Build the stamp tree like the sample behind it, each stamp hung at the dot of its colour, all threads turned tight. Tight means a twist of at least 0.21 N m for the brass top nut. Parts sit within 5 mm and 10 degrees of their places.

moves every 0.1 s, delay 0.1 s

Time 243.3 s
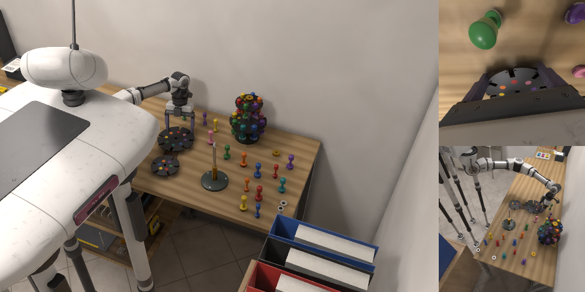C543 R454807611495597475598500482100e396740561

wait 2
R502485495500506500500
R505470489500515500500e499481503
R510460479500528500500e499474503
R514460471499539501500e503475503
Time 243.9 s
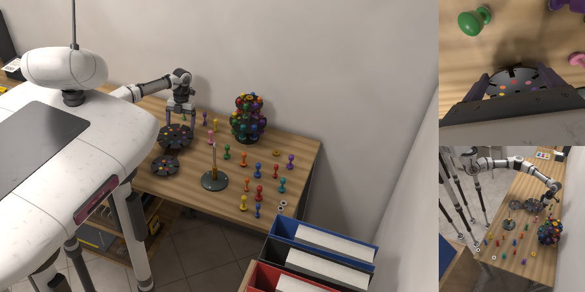C543 R456798607490597477592500461100e395734561

R517463467499544501500e504471502
R518466466499545501500e505463501
R517469464499545500500e505465500
R518469462499545500500e505463498
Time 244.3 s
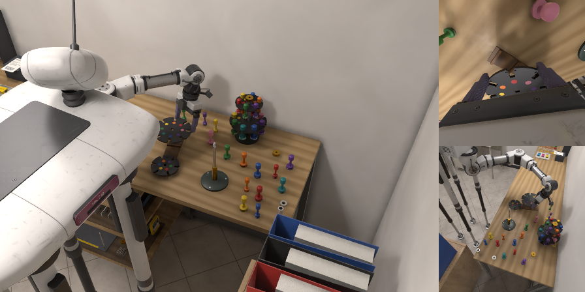C543 R464783593477597488550501414100e396720561

R518471461499545500500e506465497
R519471460499545501500e507471497
R520472459499545501500e508480498
R521471459499545501500e508482498
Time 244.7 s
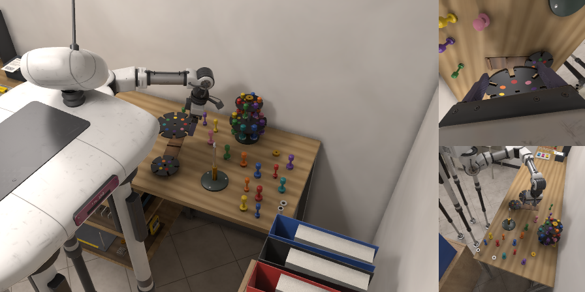C543 R472771576474596504487501401100e398708560

R521471459500545501500e510483498
R521472458501545502500e512485499
R521473458501545502500e514486499
R520475457501544502500e514487499
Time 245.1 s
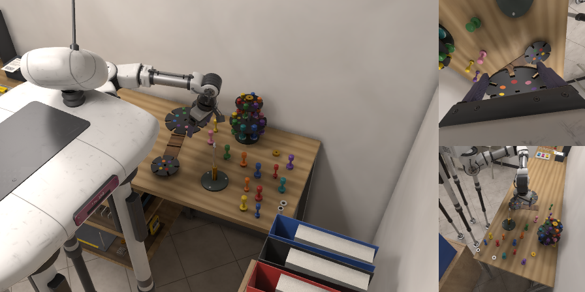C543 R481760559480596521429501429100e403702560

R518479455501544502500e512491500
R516484454502545501500e512495500
R513492452500545500500e509502502
R509499452498544500500e506509504
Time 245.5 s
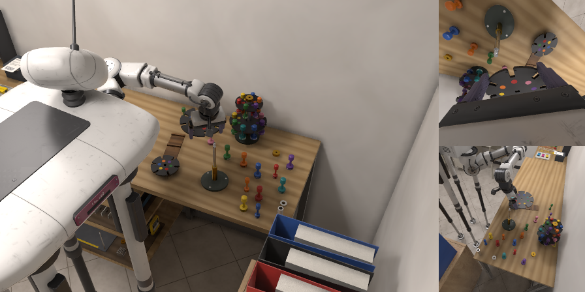C543 R487753540496595531401500487100e408700560

R504506453496543500500e503516505
R500510458495539501500e501520506
R498508474496524501500e500515504
Re500507502
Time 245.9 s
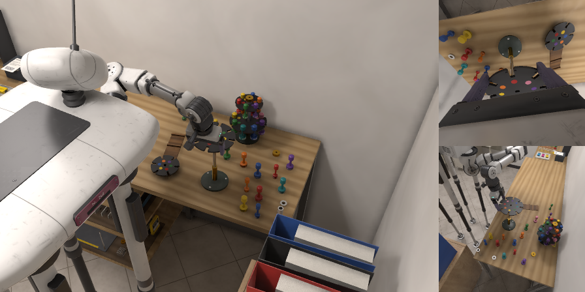C543 R488756524510596524407500538100e409706562

R500501499499501500500
R500500501
hold
hold
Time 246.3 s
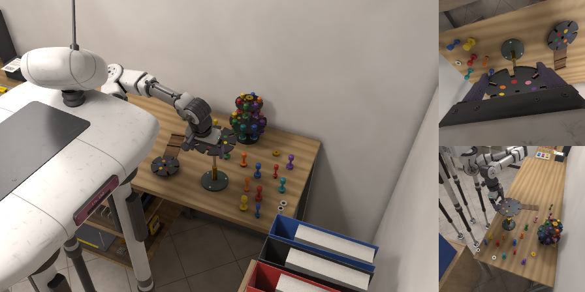C543 R488756523510597523408500539100e409707562

R500505502
R500510503
R500513502
R500512501
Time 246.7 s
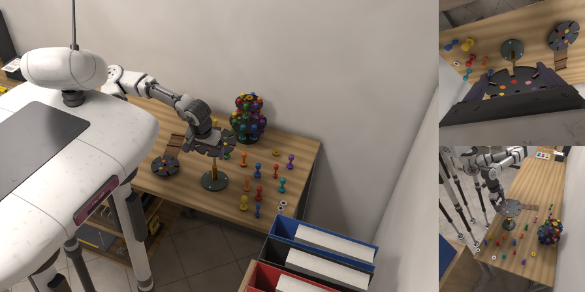C543 R488759524510597523408500539100e408709562

R500511500
R500510500
R500509500
R500508500
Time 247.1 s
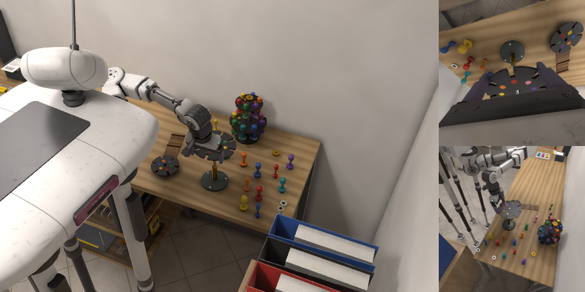C543 R488763524510597523408500539100e409711563

R500505500
R500503500
hold
hold
R500507500e500500500
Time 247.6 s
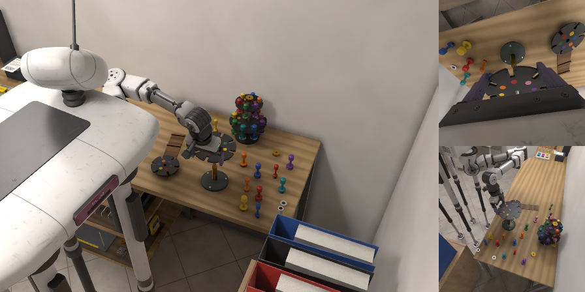C543 R488765524510597523408500539100e409712563

R500517500e500504501
R500529500e501509502
R500536500e504516502
R500539500e503519503
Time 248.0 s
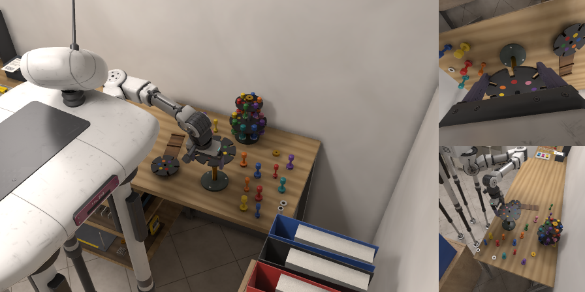C543 R488774524510597523408500539100e409716563

R500538500
R500529500
R500518500500500500510
R500509500
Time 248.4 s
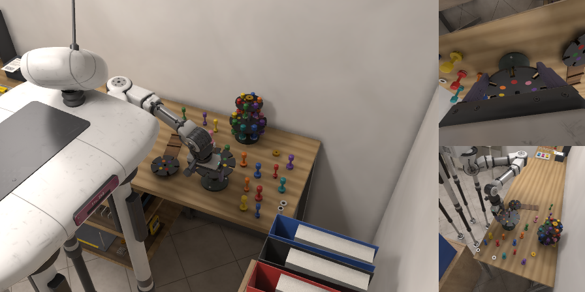C543 R488788524510597523408500539100e410722564

R500505500
hold
hold
hold
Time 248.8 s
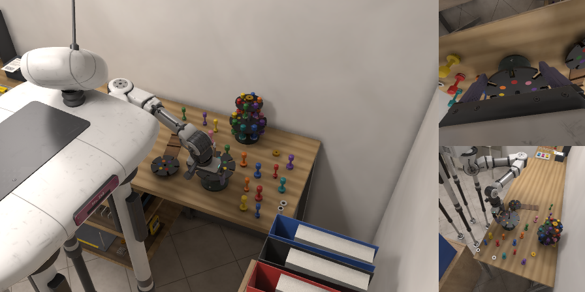C543 R488790524510597523408500539110e411723564

hold
hold
R500489500
R502479499
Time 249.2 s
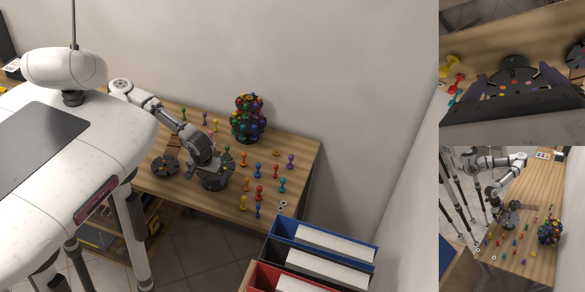C543 R488790524510597523408500539110e411722564

R511478493499498500500
R524484486498497501460
R540488477496495502460e558495499
R551490469494494502460e569496495
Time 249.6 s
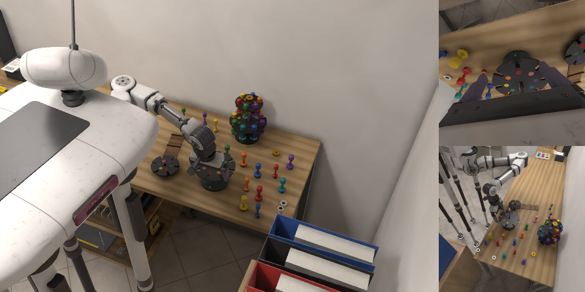C543 R495781520509597522407500536110e424719564

R557492465493494502500
R558494464493494502460
R559498465494493502460
R560501465494493501467e562507475
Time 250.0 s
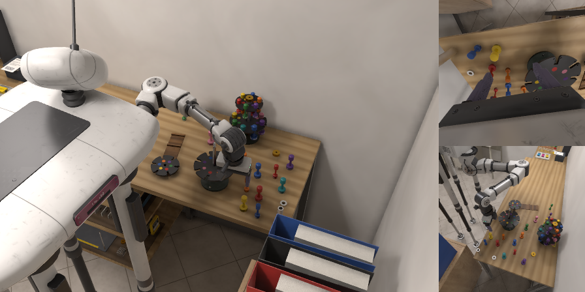C543 R518778506503599513404500527072e453721558

R560503465493493501500e555506473
R558504467493493500500e550507471
R553505470493494500500e544509470
R544505475495495500500e534509474
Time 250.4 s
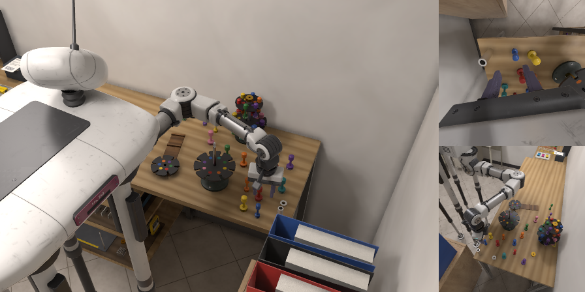C543 R542780492500600504401500517046e475723546

R526503485497497500500e520505484
R510500495
hold
R500501501500500499500
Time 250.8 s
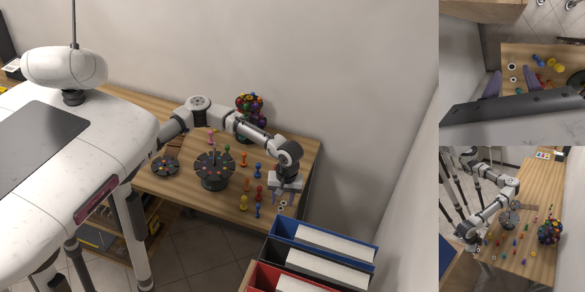C543 R552780486499600500401499514046e481725541

R500503501
R500513501
R500525501500500499500
R500528501
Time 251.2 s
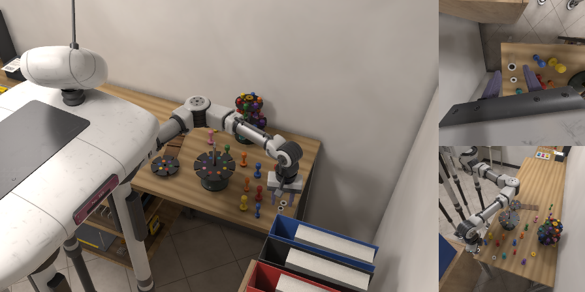C543 R552782487500600500401500514046e480726542

R500523500500500500463
R500514500500500500500
R500507500
R500502500
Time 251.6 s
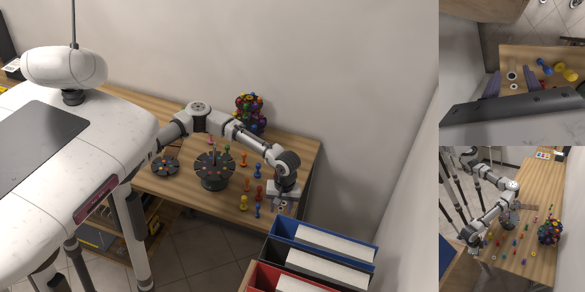C543 R552792487501600500401501514046e480732542

hold
hold
hold
hold
